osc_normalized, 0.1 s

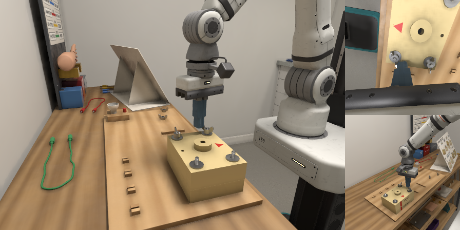R 465 51 113, 0 0 -100, 97 24 0, 0. Camera 692 520 328, -30 -89 -35, -95 32 0

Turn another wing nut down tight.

[-0.057, -0.010, -0.002, 0.000, 0.000, 0.054, 1.00]
